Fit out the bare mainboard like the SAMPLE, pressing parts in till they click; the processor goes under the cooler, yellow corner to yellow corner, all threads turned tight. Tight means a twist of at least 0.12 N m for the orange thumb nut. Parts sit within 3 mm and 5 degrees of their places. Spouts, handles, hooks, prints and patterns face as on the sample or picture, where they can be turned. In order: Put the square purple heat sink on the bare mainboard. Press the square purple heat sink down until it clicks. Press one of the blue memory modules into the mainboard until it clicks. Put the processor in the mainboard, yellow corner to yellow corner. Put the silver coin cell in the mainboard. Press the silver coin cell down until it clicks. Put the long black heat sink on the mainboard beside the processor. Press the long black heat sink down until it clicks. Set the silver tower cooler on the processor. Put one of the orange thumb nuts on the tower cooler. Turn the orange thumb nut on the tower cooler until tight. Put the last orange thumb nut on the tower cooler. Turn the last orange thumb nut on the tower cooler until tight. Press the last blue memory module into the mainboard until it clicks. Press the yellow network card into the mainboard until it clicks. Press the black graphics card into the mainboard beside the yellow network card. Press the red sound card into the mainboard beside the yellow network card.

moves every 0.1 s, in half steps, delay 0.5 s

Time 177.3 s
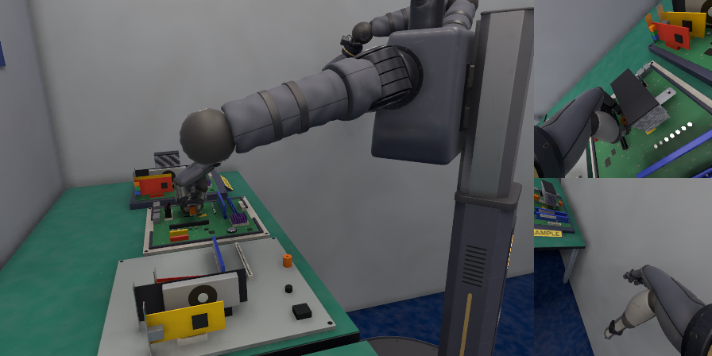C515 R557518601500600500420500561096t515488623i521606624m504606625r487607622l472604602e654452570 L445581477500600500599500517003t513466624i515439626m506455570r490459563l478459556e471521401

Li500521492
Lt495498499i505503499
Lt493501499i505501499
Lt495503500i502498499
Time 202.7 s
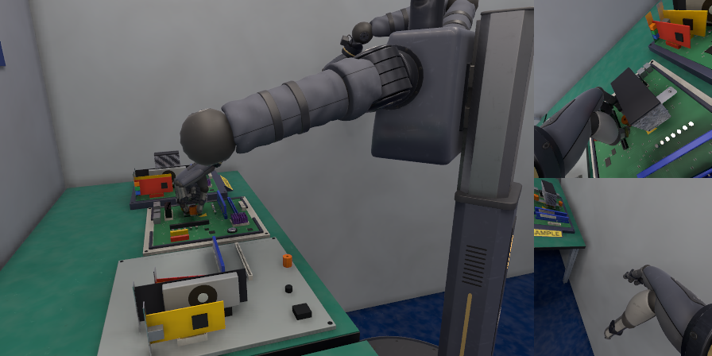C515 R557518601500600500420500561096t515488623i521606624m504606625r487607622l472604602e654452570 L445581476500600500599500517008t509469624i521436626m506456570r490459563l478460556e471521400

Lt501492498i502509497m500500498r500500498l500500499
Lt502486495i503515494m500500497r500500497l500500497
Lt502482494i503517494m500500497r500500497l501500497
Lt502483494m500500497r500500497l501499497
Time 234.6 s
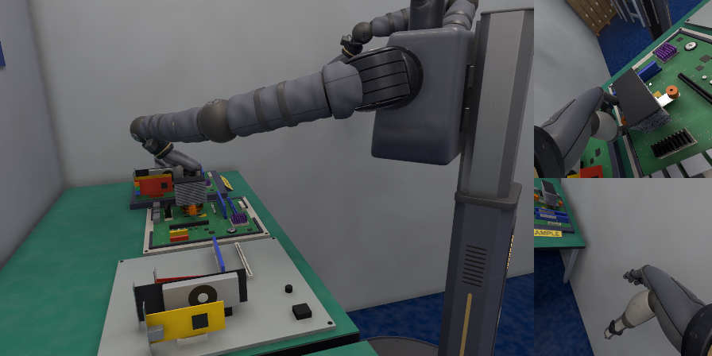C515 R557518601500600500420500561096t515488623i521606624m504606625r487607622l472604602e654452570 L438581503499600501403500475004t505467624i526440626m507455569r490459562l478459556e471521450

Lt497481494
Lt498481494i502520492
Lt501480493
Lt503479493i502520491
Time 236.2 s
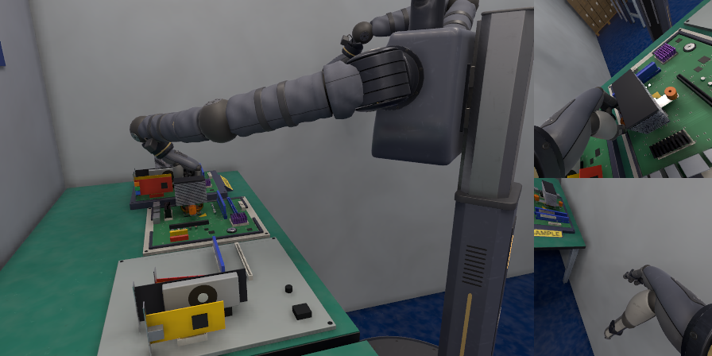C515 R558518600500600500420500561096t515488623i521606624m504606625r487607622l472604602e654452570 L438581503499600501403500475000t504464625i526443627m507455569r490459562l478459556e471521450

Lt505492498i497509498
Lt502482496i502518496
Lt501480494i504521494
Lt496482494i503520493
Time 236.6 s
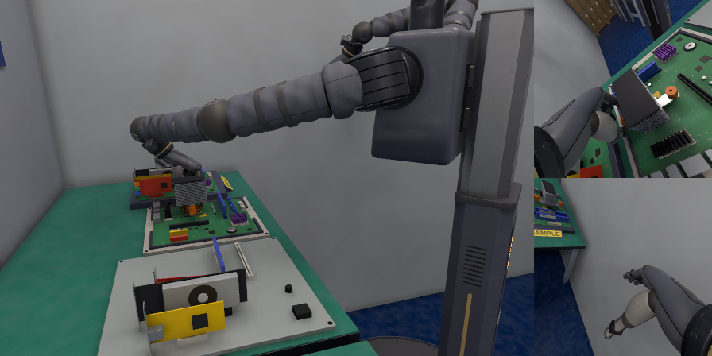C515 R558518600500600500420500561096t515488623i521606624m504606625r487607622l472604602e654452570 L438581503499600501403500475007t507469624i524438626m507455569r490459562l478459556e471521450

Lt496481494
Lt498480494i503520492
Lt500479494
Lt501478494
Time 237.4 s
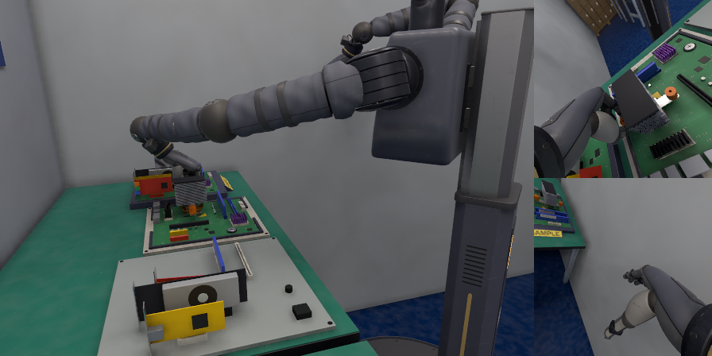C515 R558518600500600500420500561096t515488623i521606624m504606625r487607622l472604602e654452570 L438581502500600501403500475004t513467624i517441626m507455569r490459562l478459556e471522450

Lt496498500i505502500
Lt494500500i507501500
Lt495501499i505499499
Lt501505499i499496499
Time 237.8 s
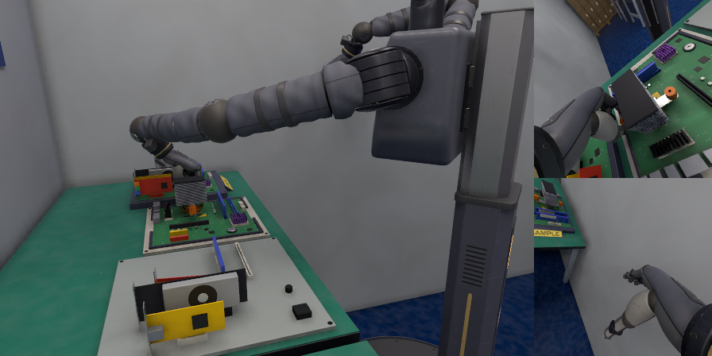C515 R557518600500600500420500561096t515488623i521606624m504606625r487607622l472604602e654452570 L438581502499600500403500475001t508465624i521442626m507455569r490459562l478459556e471521449

Lt509507500i493493500
Lt514507500i488494500
Lt513503500i490498500
Lt507496499i495505499
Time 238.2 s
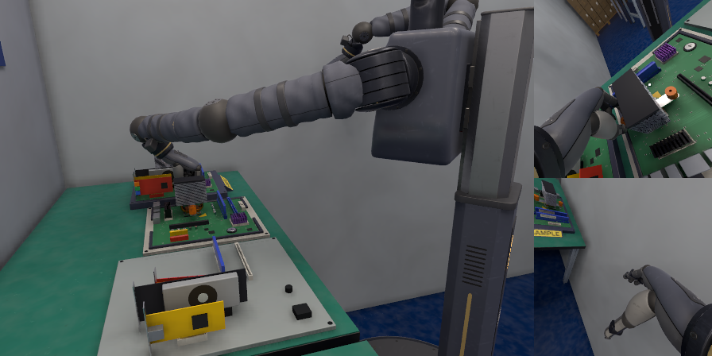C515 R558518600500600500420500561096t515488623i521606624m504606625r487607622l472604602e654452570 L438581503499600501403500475000t503464625i527443627m507455569r490459562l478459556e471521450

Lt502486497i500514497
Lt500480495i502520494
Lt496481495i503520494
Li504520493
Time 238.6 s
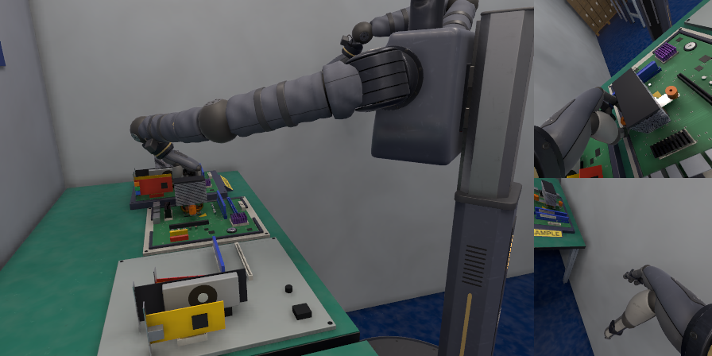C515 R558518600500600500420500561096t515488623i521606624m504606625r487607622l472604602e654452570 L438581503499600501403500475009t511470624i521437626m507455569r490459562l478459556e471521450

Lt498481493i504520492
Lt499480493
Lt501479493i501520491
Lt502478494
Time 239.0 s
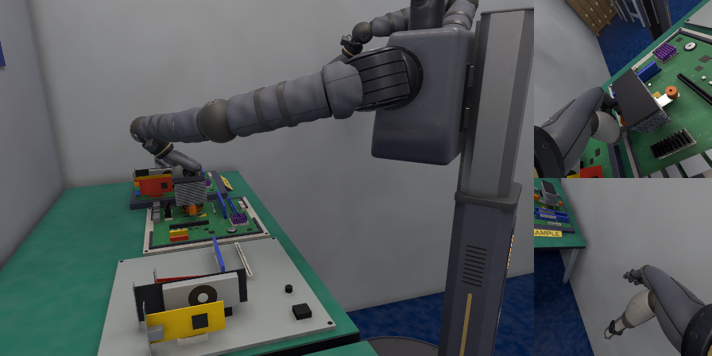C515 R557518600500600500420500561096t515488623i521606624m504606625r487607622l472604602e654452570 L438581503499600501403500475004t517468624i516441626m507455569r490459562l478459556e471521450

Lt503478494i501520492
Lt504478494i502520493
Lt504478494
Lt495497500i504504500
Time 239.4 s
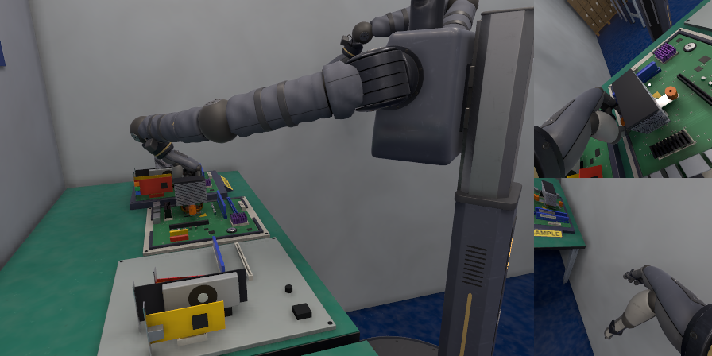C515 R558518600500600500420500561096t515488623i521606624m504606625r487607622l472604602e654452570 L438581502499600501403500475003t512467624i519441626m507455569r490459562l478459556e471521450

Lt494499500i504501500
Lt495501500i504499500
Lt499503499i501497499
Lt506507500i495494500
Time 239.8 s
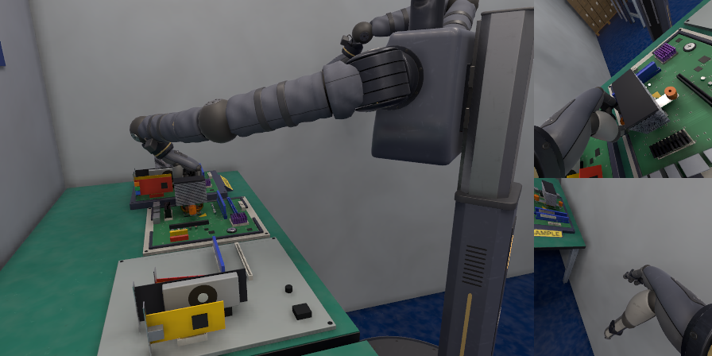C515 R557518600500600500420500561096t515488623i521606624m504606625r487607622l472604602e654452570 L438581502499600501403500475002t510466625i522442626m507455569r490459562l478459556e471521450

Lt512508500i489493500
Lt514505500i488495500
Lt509499499i492501499
Lt504489497i498511497
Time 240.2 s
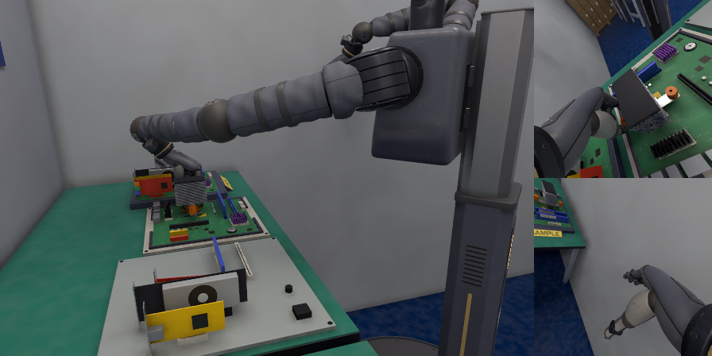C515 R558518600500600500420500561096t515488623i521606624m504606625r487607622l472604602e654452570 L438581503499600501403500475000t502464625i529444626m507455569r490459562l478459556e471521450

Lt501482495i502519495
Lt500480495i503520494
Lt496482495
Lt497481494i504520492
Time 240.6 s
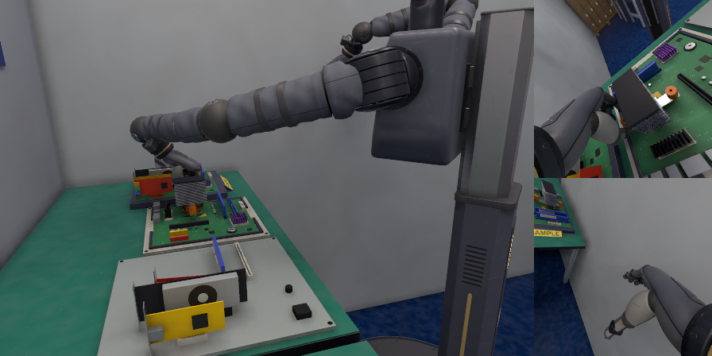C515 R558518600500600500420500561096t515488623i521606624m504606625r487607622l472604602e654452570 L438581503499600501403500475010t514471625i519437626m507455569r490459562l478459556e471521450

Lt498480493
Lt499479494i504521492
Lt501478494
Lt502478494
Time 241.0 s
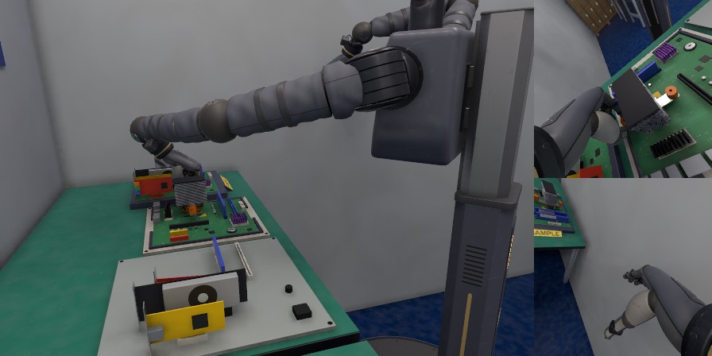C515 R557518600500600500420500561096t515488623i521606624m504606625r487607622l472604602e654452570 L438581503499600501403500475005t517468624i516441626m507455569r490459562l478459556e471521450

Lt505478494i498521492
hold
Li493519492
Lt498502501i500495501
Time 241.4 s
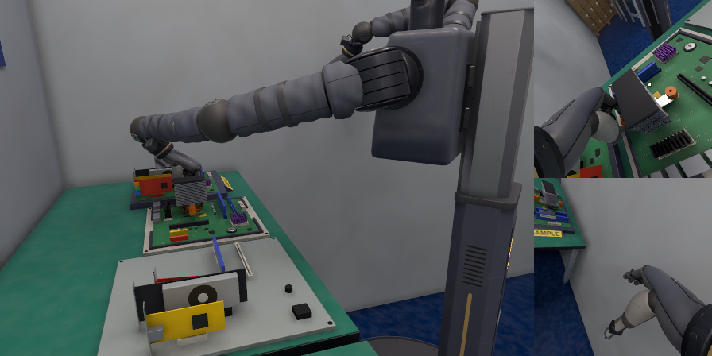C515 R557518600500600500420500561096t515488623i521606624m504606625r487607622l472604602e654452570 L438581503499600501403500475004t512467624i520441626m507455569r490459562l478459556e471521450

Lt497505501i502493501
Lt498505501i501493501
Lt503506500i497493500
Lt510508500i491493500
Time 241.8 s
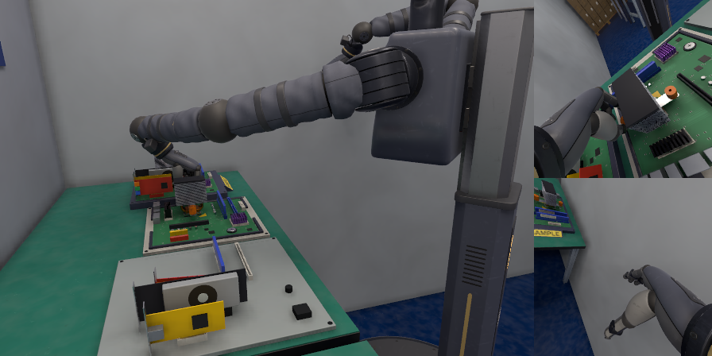C515 R557518600500600500420500561096t515488623i521606624m504606625r487607622l472604602e654452570 L437581502499600500403499475000t505461623i528449625m507455569r490459562l478459556e471521450

Lt514507500i487494500
Lt511502500i490498500
Lt506493499i496507499
Lt502484496i501516496
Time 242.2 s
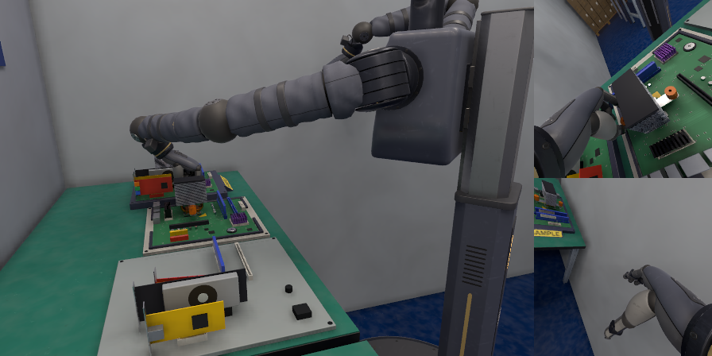C515 R558518600500600500420500561096t515488623i521606624m504606625r487607622l472604602e654452570 L438581503499600501403500475000t502464624i529444625m507455569r490459562l478459556e471521450

Lt501480494i503520494
Lt496481495i503520494
Lt497481494
Li504520492
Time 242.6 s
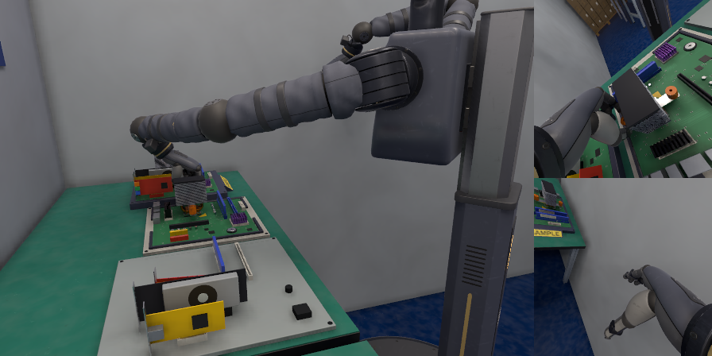C515 R557518600500600500420500561096t515488623i521606624m504606625r487607622l472604602e654452570 L438581503499600501403500475011t515472624i516437626m507455569r490459562l478459556e471521450

Lt499480493
Lt500479493
Lt502478494i502520492
hold
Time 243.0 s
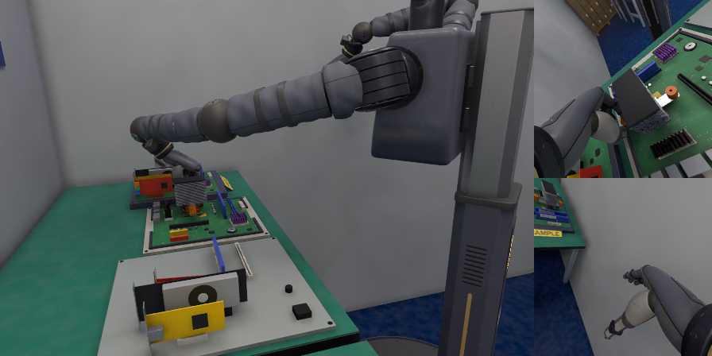C515 R557518600500600500420500561096t515488623i521606624m504606625r487607622l472604602e654452570 L438581503499600501403500475004t516467624i516441626m507455569r490459562l478459556e471521450

Lt505478495i499520493
Li495520492
Lt498499500i502501500
Lt495501500i505500500
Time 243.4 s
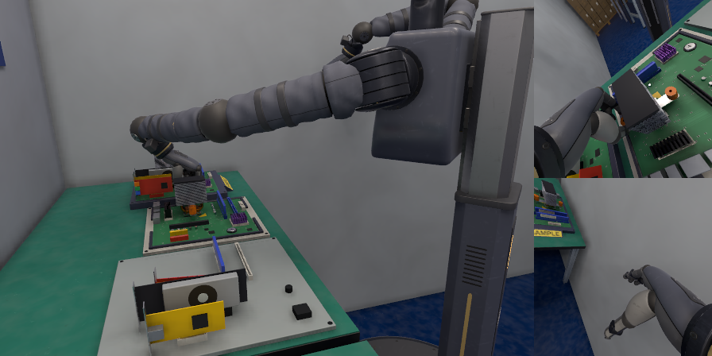C515 R558518600500600500420500561096t515488623i521606624m504606625r487607622l472604602e654452570 L438581502500600501403500475003t511467624i519442626m507455569r490459562l478459556e471521450

Lt496501500i506499500
Lt500504500i500496500
Lt507507500i493493500
L500500498t513507500i488493500
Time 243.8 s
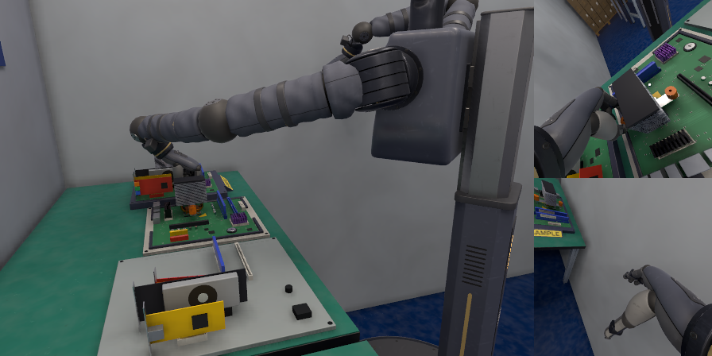C515 R557518600500600500420500561096t515488623i521606624m504606625r487607622l472604602e654452570 L438581502499600500403500475000t506464625i524444626m507455569r490459562l478459556e471521450

Lt513505500i489496500
Lt508497499i494503499
Lt503487497i499513497
Lt501480495i502520494
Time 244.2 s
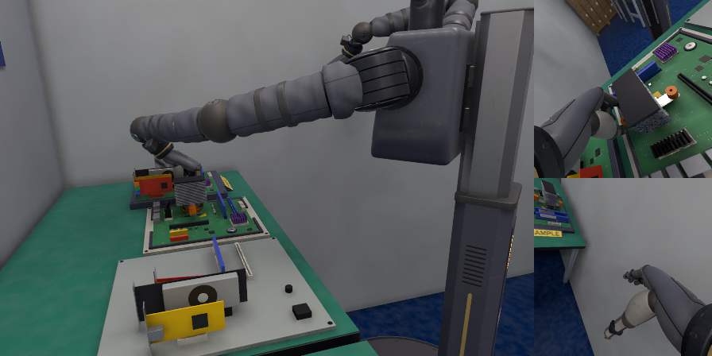C515 R557518601500600500420500561096t515488623i521606624m504606625r487607622l472604602e654452570 L438581503499600501403500475001t502465625i529443626m507455569r490459562l478459556e471521450

Lt496481494i503520493
Li504520493
Lt498481494
Lt499480494i503521492
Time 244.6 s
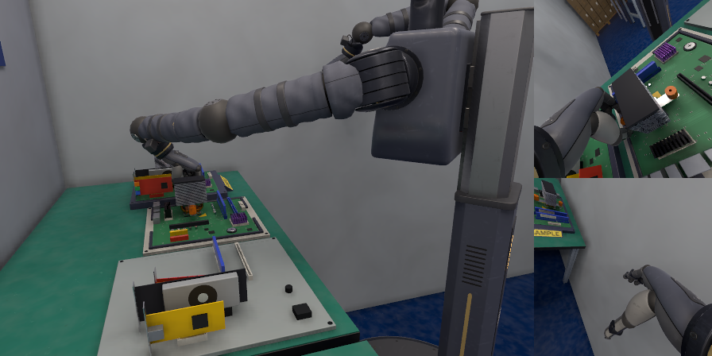C515 R557518600500600500420500561096t515488623i521606624m504606625r487607622l472604602e654452570 L438581503499600501403500475010t517471625i516437626m507455569r490459562l478459556e471522450

Lt501479494
Lt502478494
Li502521492
L500500504t504477494i503520493
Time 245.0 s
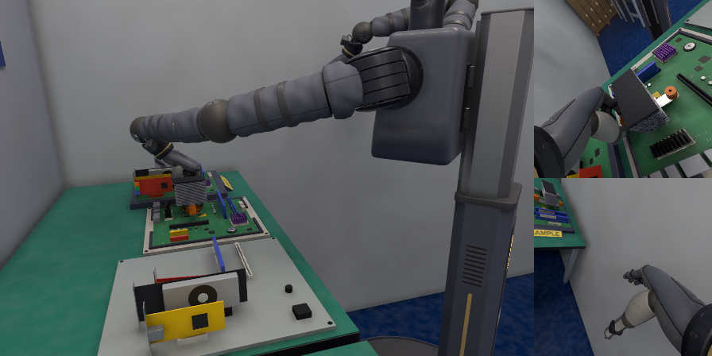C515 R558518600500600500420500561096t515488623i521606624m504606625r487607622l472604602e654452570 L438581502499600501403500475004t514467624i516441626m507455569r490459562l478459556e471522450

hold
Lt494496499i505505499
Lt493498499i504502499
Lt494501499i505500499
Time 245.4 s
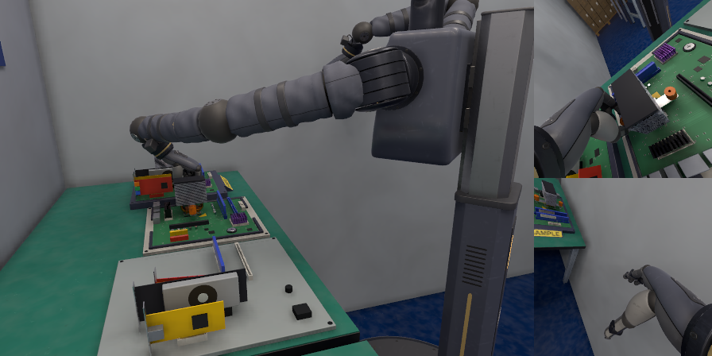C515 R558518600500600500420500561096t515488623i521606624m504606625r487607622l472604602e654452570 L438581502499600501403500475003t511467625i517441626m507455569r490459562l478459556e471522449

L500500498t498503500i501498500
Lt504506500i495494500
Lt511507500i489493500
Lt514506500i488495500
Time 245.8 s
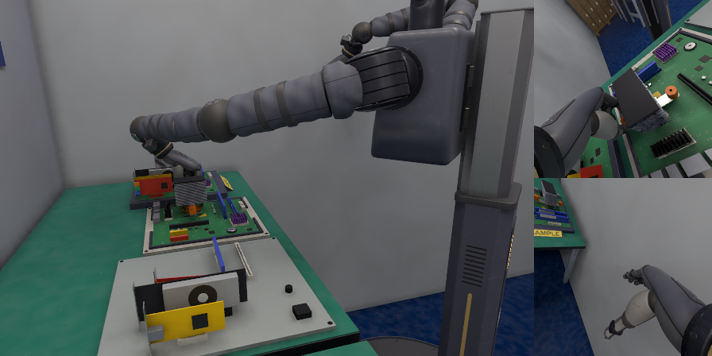C515 R557518600500600500420500561096t515488623i521606624m504606625r487607622l472604602e654452570 L438581503499600501403500475000t506464625i526443626m507455569r490459562l478459556e471521450

Lt510501500i492500500
Lt505492498i498509498
Lt502482495i502518495
Lt501479494i503520494
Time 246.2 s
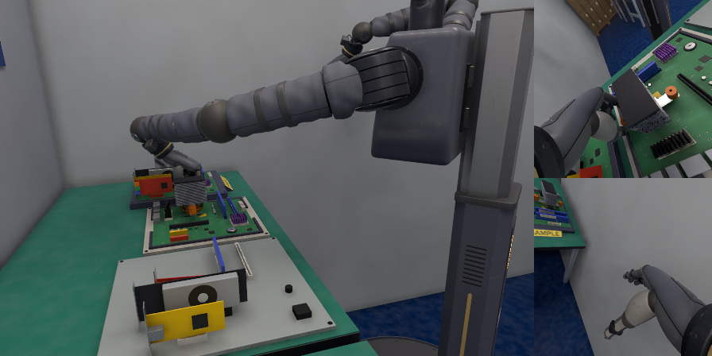C515 R557518600500600500420500561096t515488623i521606624m504606625r487607622l472604602e654452570 L438581503499600501403500475005t505468624i525440626m507455569r490459562l478459556e471522450

Lt497481495i503520494
L500498500t497481494i503520493
Lt498480494i503520492
Lt499479493
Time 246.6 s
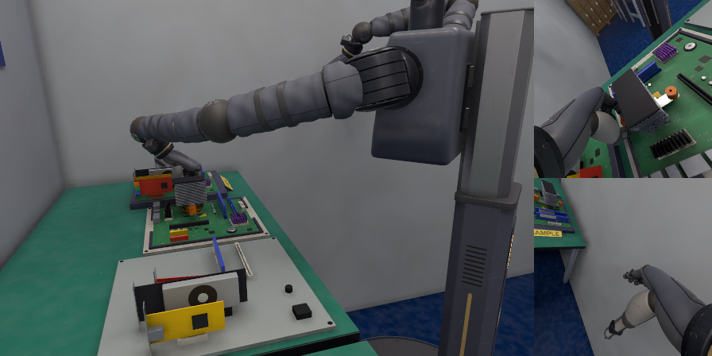C515 R557518601500600500420500561096t515488623i521606624m504606625r487607622l472604602e654452570 L438581503499600501403500475006t517469624i516440626m507455569r490459562l478459556e471522450

Lt500478493
hold
L500500502t501477494i503520493
hold
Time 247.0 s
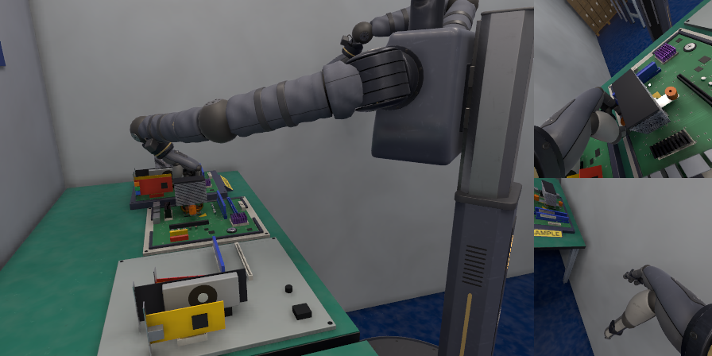C515 R558518600500600500420500561096t515488623i521606624m504606625r487607622l472604602e654452570 L438581502499600501403500475004t514468624i516441626m507455569r490459562l478459556e471521450

Lt502477494
Lt492496499i507504499
Lt490499499i508502499
Lt493500499i506501499
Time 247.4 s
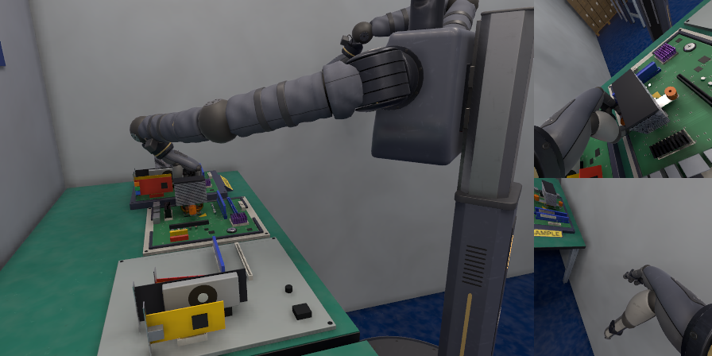C515 R557518600500600500420500561096t515488623i521606624m504606625r487607622l472604602e654452570 L438581502499600501403500475004t513467625i517441626m507455569r490459562l478459556e471521449

L500500498t501504499i499496499
Lt508507500i492493500
Lt513507500i487494500
Lt512503500
